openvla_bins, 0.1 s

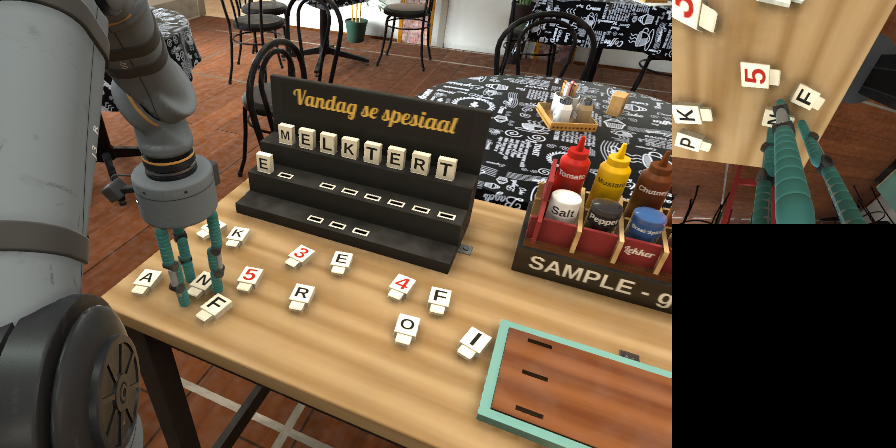R -211 92 718, -1 82 58, 57 48 -67, 44. Base. Camera 511, 1 -81 -58

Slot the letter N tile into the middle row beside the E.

128 127 128 121 126 131 89 128 128 128
